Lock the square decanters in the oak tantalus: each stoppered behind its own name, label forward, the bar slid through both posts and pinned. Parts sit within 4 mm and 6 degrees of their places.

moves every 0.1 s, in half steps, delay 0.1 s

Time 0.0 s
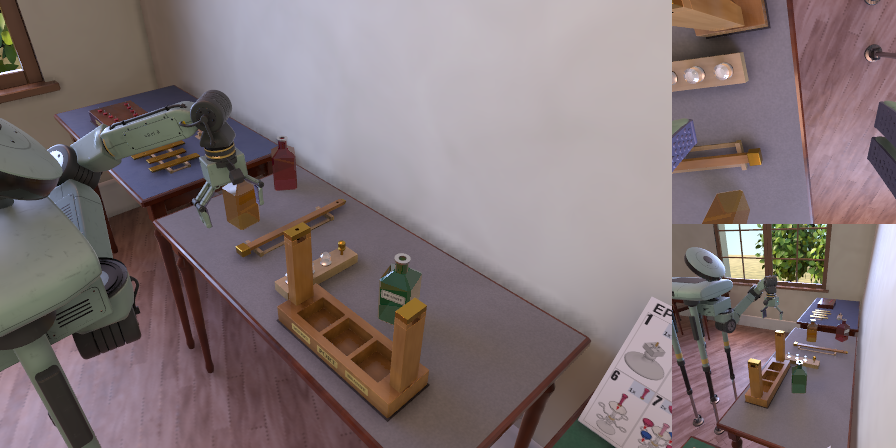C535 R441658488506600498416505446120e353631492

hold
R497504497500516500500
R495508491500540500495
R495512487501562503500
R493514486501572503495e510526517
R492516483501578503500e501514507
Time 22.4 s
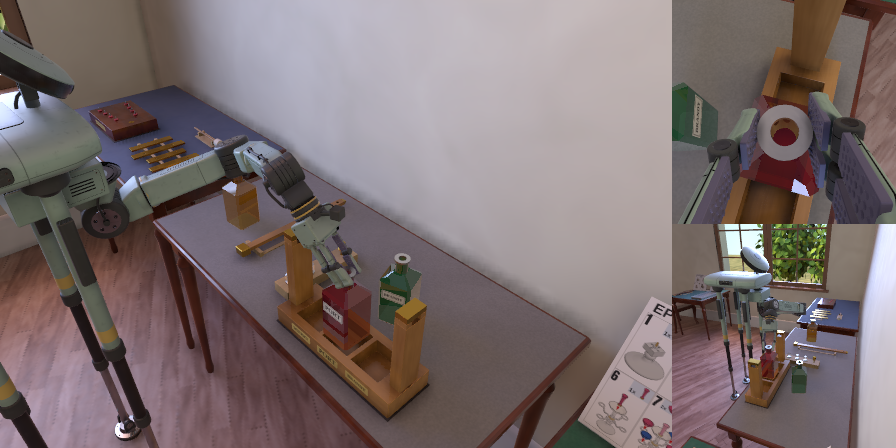C535 R505671451552578465444500417035e433652549

R502506501
R500506500
R498508499
R497508501
R497508501
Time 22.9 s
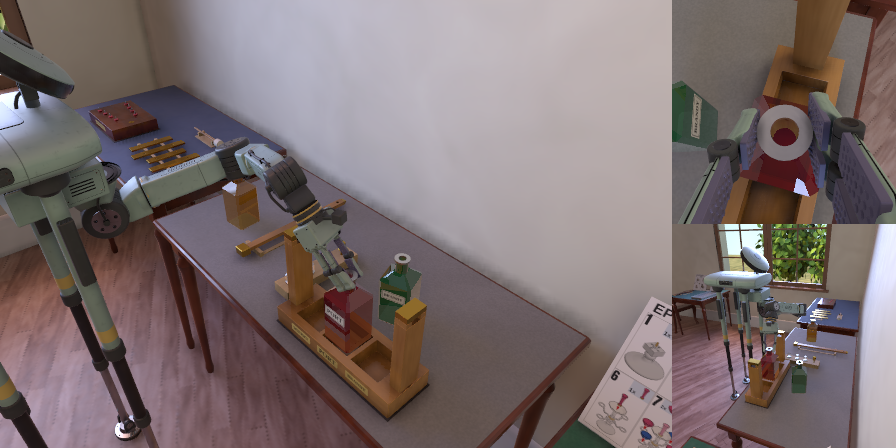C535 R505674451553578465444500417035e433654549

R499508502
R500508500
R500508500
R498506499
R497506501
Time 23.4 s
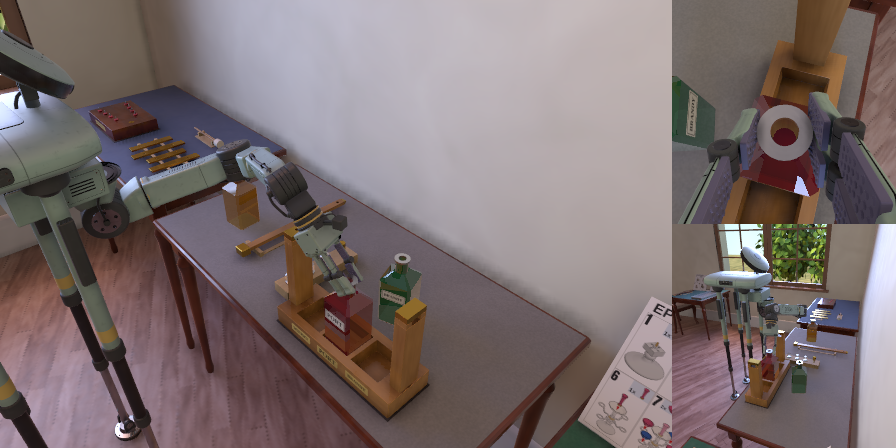C535 R505677451552578465444500417035e434656549

R497506501
R500506500
R500508500
R497508501
R497508501
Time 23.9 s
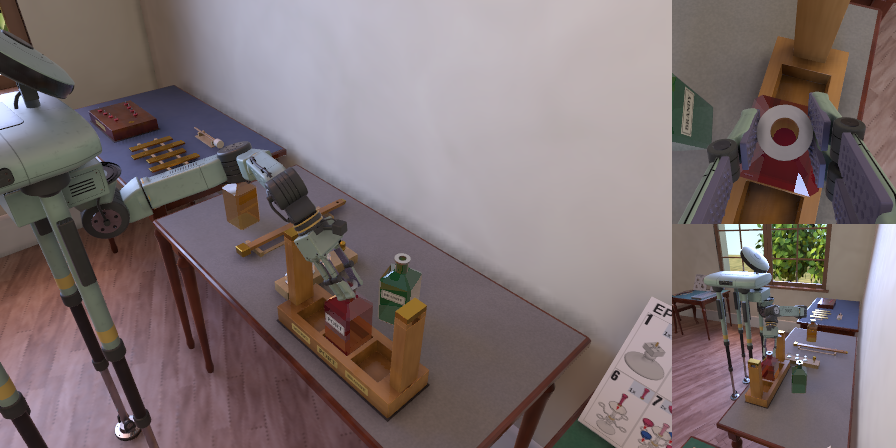C535 R505680451552578465444500417035e434657550

R499506502
R500508500e498500504
R500506500e498498504
hold
hold
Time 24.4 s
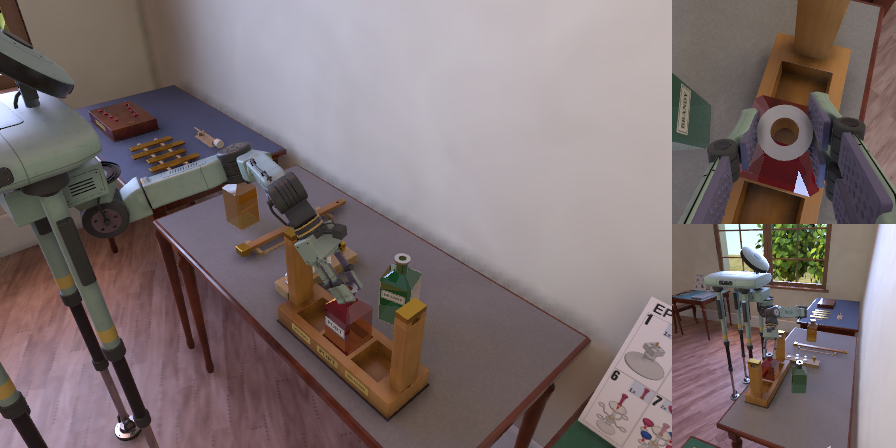C535 R505682451553578465444500417035e434658551

R500498500
R500498500500500500500
hold
hold
hold
hold
R500500500500500500520
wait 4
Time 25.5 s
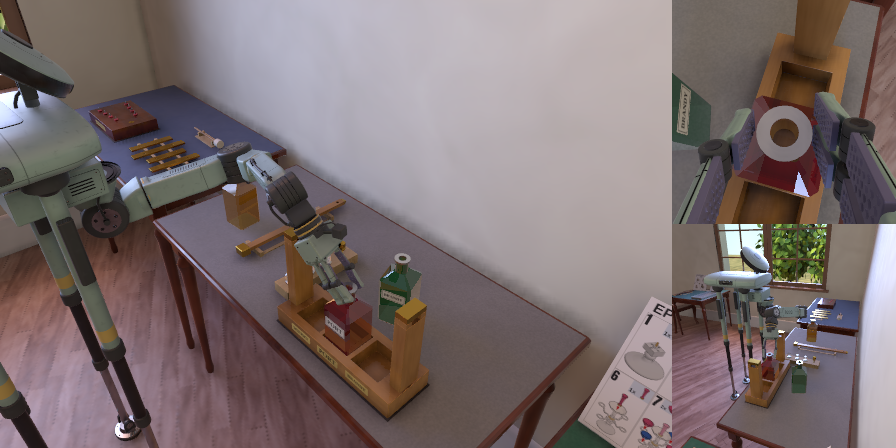C535 R505682451553578465444500417048e434658551

hold
hold
R494484504
R484460511
R484448517500496500500
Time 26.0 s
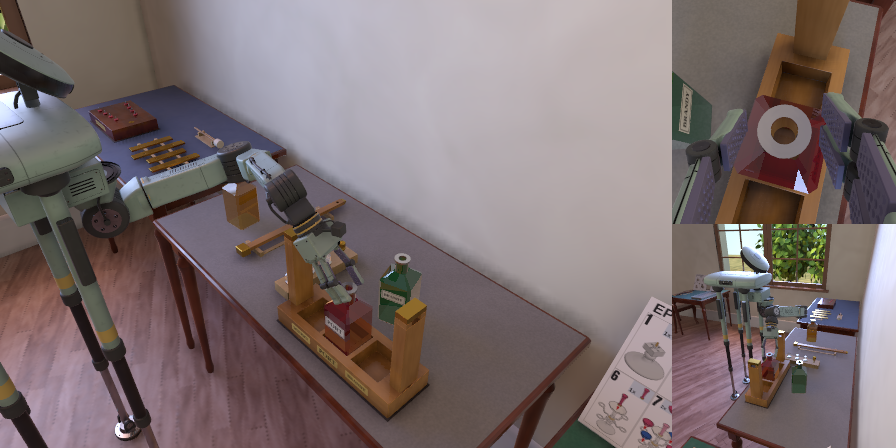C535 R504680452553578465444500417056e434658551

R493450521500492500503
R514464528500488500500
R534478537500482500505
R555490550500474500500e496482498
R571498562500470500503e498484495
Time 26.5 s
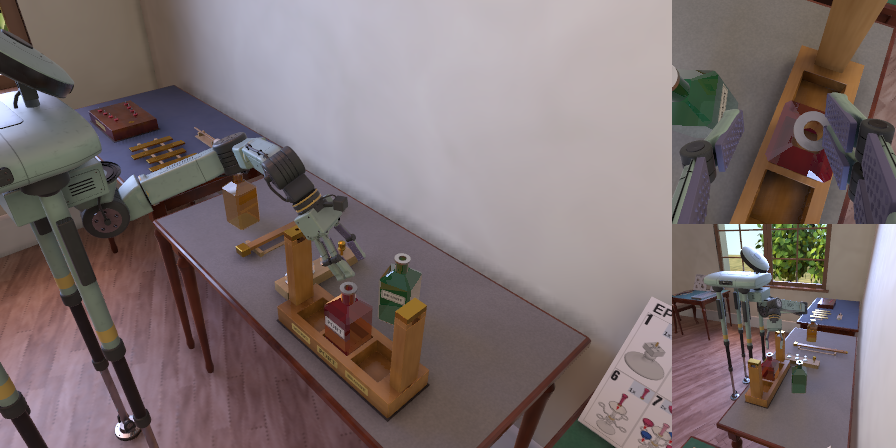C535 R508670460556577471455500411061e432652552

R579502569500466500500
R580508567501466498500
R572510560501468498500
R558512547500476500500
R546520531501484498500
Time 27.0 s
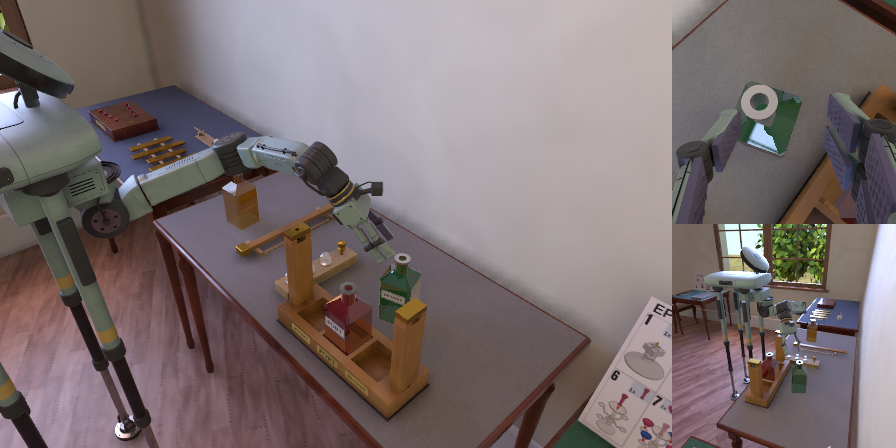C535 R528671477562578489483500401064e433651549

R532532516501490498500e507508490
R519528506
R506512501
hold
hold
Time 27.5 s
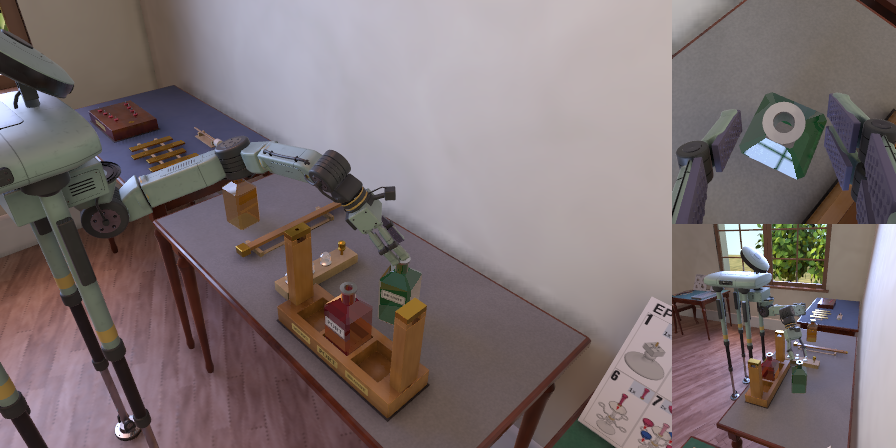C535 R534677481563577493489500401064e434652547

hold
R502504501
R503508499
R503510499
R504510500
R504510500
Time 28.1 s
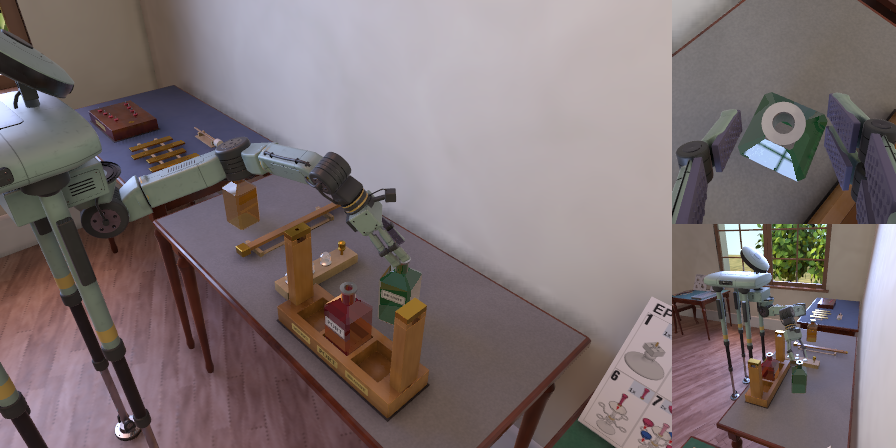C535 R535678481563577493489500401064e434653547

R504510500
R503510499
R503510499
R504512500
R504512500
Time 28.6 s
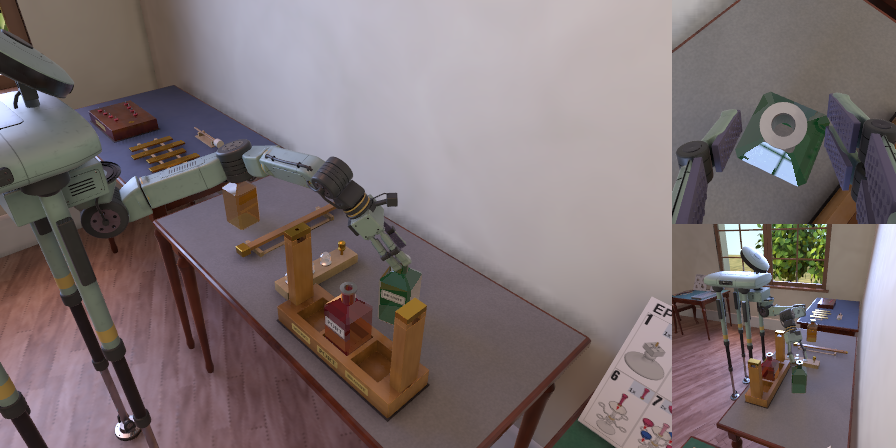C535 R536681480563577493489500401064e435655546

R504510500
R504510500
R504510500
R504510500
R504510500
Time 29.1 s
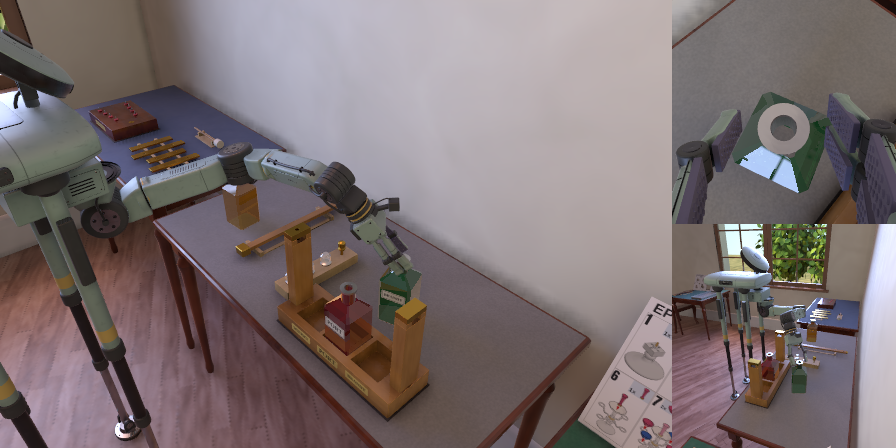C535 R537684480563577493489500401064e435657546

R503510499
R503508499
hold
hold
R499498502502500501460
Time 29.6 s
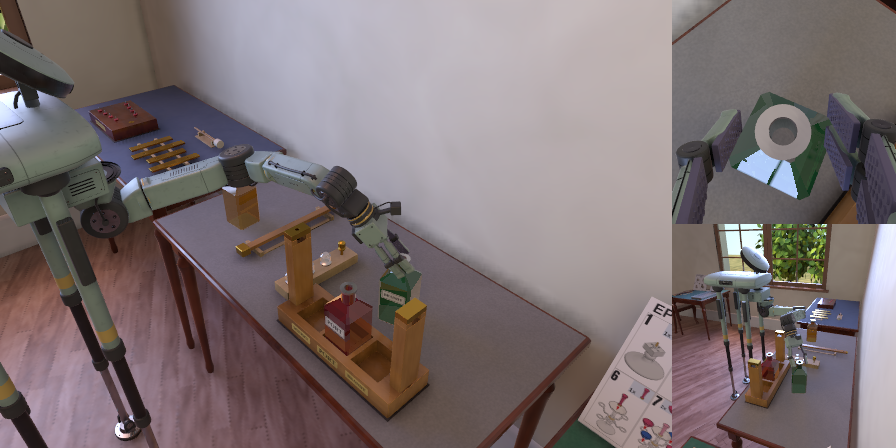C535 R538686480563577493489500401064e436658546

R499500502502498501460
R500500500500498500460
R500500500500500500463
hold
hold
